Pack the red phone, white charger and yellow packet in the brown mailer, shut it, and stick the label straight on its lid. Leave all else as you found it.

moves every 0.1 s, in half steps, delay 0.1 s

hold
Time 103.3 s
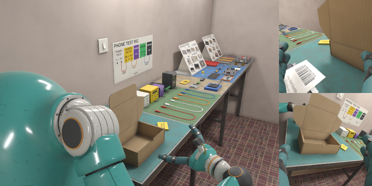C521 R533612420448508585576459550126t500425646i512574647m488574647e509628324 L460632509596507527526517405126t500575645i512426647m488426647e377649426

Le489500505
Le471502514
Le458502520
Le468500516
hold
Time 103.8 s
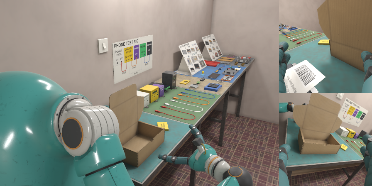C521 R533613420448508585576459550126t500425646i512574647m488574647e509628324 L460632509596507527526517405126t500575645i512426647m488426647e372649429

hold
hold
B499498504
B498493513
B495486525
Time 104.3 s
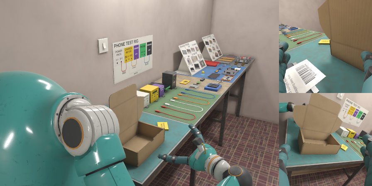C521 R533612421448508585576459551126t500425646i512574647m488574647e509628324 L460632509596507528527517405126t500575645i512426647m488426647e370649429

B493479536
B492473546
B491469553
B490467557
B491467557
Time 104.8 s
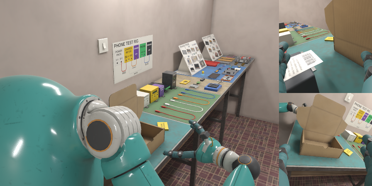C521 R537612428434508575566459562126t500425646i512574647m488574647e527628328 L450632503590507543542517411126t500575645i512426647m488426647e374649412

B491468555
B491471552
B493476544
B494481534
B496487522
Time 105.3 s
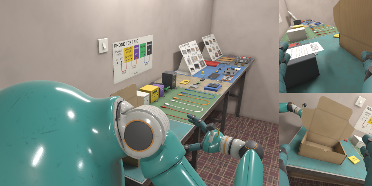C521 R540612438421507561553459574126t500425646i512574647m488574647e550628339 L440632494580507560558517421126t500575645i512426647m488426647e383649390

B498494510
B498496507
B496492516
B493484530
B491477542
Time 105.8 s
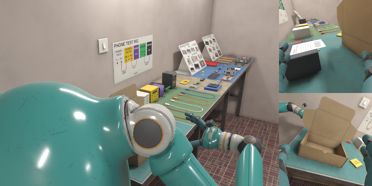C521 R539612441417508556548459577126t500425646i512574647m488574647e557628342 L436632492576507565563517424126t500575645i512426647m488426647e387649383

B489472551
B487468557
B487467561
B487467561
B488469557
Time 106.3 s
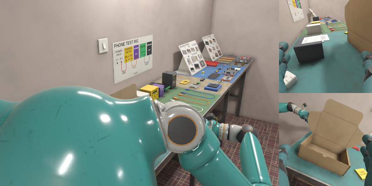C521 R539612450408508537531459585126t500425646i512574647m488574647e575628357 L428632478561507579577517439126t500575645i512426647m488426647e401649363

B489473550
B491478540
B494485528
B497492515
B499496508
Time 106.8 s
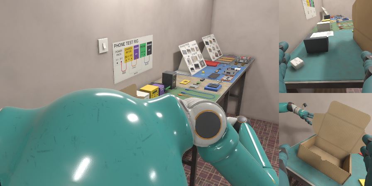C521 R538613457403507523518459589126t500425646i512574647m488574647e589628372 L424632468548507588586518452126t500575645i512426647m488426647e416649348

B497494512
B494487525
B492479539
B490473550
B489469558
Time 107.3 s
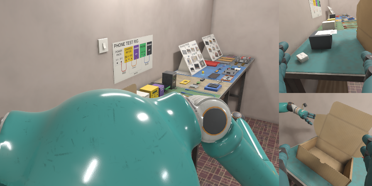C521 R535612461401508514509459591126t500425646i512574647m488574647e594628380 L421632461539507592590517460126t500575645i512426647m488426647e423649342

B489467562
B489467561
B489469558
B490473551
B491477542
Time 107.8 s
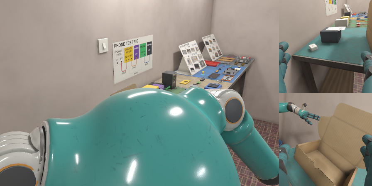C521 R530613471401507491488459590126t500425646i512574647m488574647e604628405 L418632445517507598597517482126t500575645i512426647m488426647e447649330

B494484530
B497491517
hold
hold
hold
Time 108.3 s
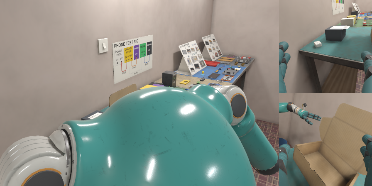C521 R527613474402508483481459589126t500425646i512574647m488574647e608628417 L418632439510507599598517489126t500575645i512426647m488426647e458649326

hold
hold
L494490480493502493500t500492500i500508500m500508500
L484476458486506485500t500488500i500512500m500512500
L470454439479510475500t500489500i500511500m500511500
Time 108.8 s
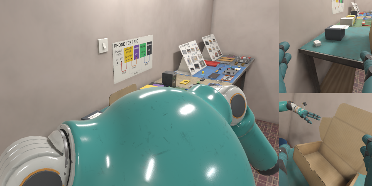C521 R527613474402508483481459589126t500425646i512574647m488574647e607628416 L417630436511510599598513488123t500571646i512430647m488430647e457649325

L459436426475512466500t500491500i500511500m500511500
L463436417483512459500t500493500i500510500m500510500
L470446414496510457500t500494500i500504500m500504500e458488468
L481462431501506466500t500494500i500504500m500504500e484492472
L491476453502502477500t500502500e496496479
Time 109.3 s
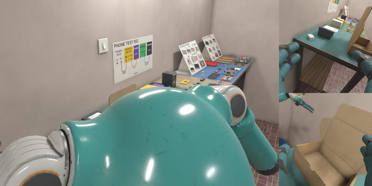C521 R527612474402508483481459589126t500425646i512574647m488574647e607628416 L408617417525518595596481479096t500558646i512445647m488445647e440646317

L496490476500502488500t500495501i500509500m500509500
Lt500498500i500501500m500501500
Lt500493500i500504500m500504500
L500500500t500500499i500497500m500497500
Lt500501499
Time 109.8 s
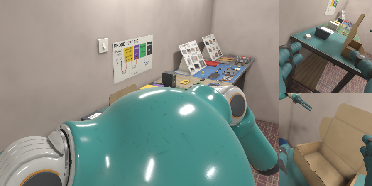C521 R527612474402508483481459589126t500425646i512574647m488574647e607628416 L407614410528515595593470477087t500553646i512449647m488449647e439646314

B500497502
B499491505
B497484508
B496477511
B496472514
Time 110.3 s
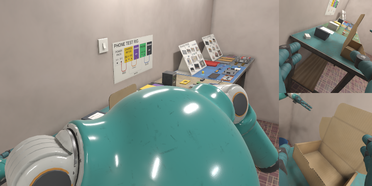C521 R529612477402508481480459589126t500425646i512574647m488574647e610628419 L410614410526515595593470479090t500554645i512447647m488447647e443646315

B496469517
B496467518
B495466518
B495467517
B496470516
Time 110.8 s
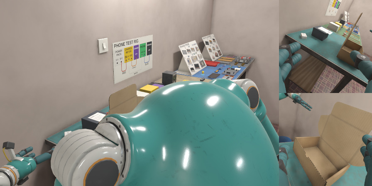C521 R537612486403508475474459587126t500425646i512574647m488574647e621628434 L423614413520515597594471485090t500554645i512447647m488447647e461646319

B497474514
B497478511
B497484508
B498491505
B500496503
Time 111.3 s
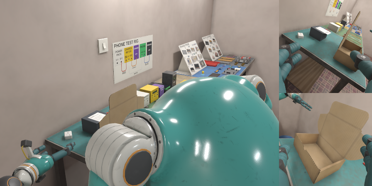C521 R543613493405507471470459586126t500425646i512574647m488574647e630628446 L433613415516515598595471489090t500554645i512447647m488447647e475646323

B501496503
B502490505
B503482509
B504475513
B505471515
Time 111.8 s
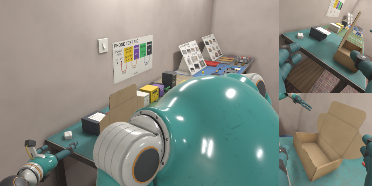C521 R544612498405508469468459585126t500425646i512574647m488574647e632628451 L435614417513515598595470491090t500554645i512447647m488447647e480646326

B505468516
B505467517
B506467518
B506469517
L498500501 B505472515
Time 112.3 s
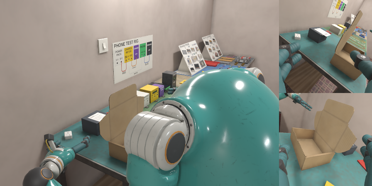C521 R547612513408508462463459583126t500425646i512574647m488574647e637628471 L444613424507515599596471498090t500554645i512447647m488447647e494646336

B504477512
B503482510
B502489506
B501495503
B500496502
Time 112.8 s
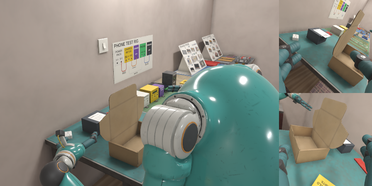C521 R548613521409507459460459582126t500425646i512574647m488574647e640628485 L448613430503515599596471501090t500554645i512447647m488447647e503646344

B501492505
B503484509
B504477512
B505472514
B506469516
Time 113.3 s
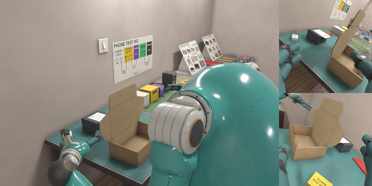C521 R548612527410508456457459580126t500425646i512574647m488574647e642628493 L451613433500515599595470504090t500554645i512447647m488447647e508646348

B507467518
B507467518
B506469517
B505471516
B504475514
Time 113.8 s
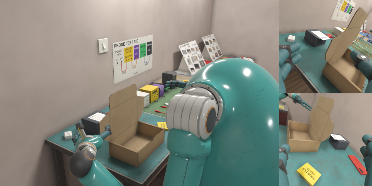C521 R549613543413508450452459577126t500425646i512574647m488574647e644628514 L458613442494515599595471511090t500554645i512447647m488447647e520646361

B504480511
B503486508
B501493504
hold
hold
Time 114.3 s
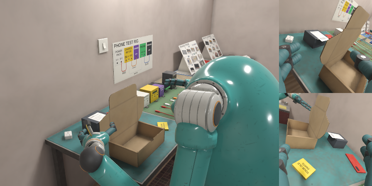C521 R549613550415508448450459576126t500425646i512574647m488574647e645628526 L461613446491515598595471514090t500554645i512447647m488447647e527646368

hold
hold
hold
hold
hold
R500504500 L500504500
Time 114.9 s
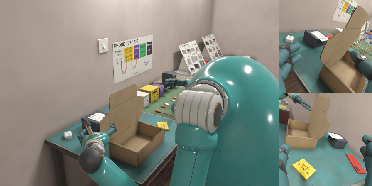C521 R549612549415508448450459576126t500425646i512574647m488574647e645628525 L461613445491515598595471513090t500554645i512447647m488447647e526646368

R500518500499500498500e498512497 L500520500499500498500e498502468
R500538500498500497500e497528495 L500540500498500497500e494508439
R500550500498500497500e496542493 L501552497498500497500e490516433
R500550500e494546494 L500550500e490518440
R500546500e494546494 L500544500e490518452
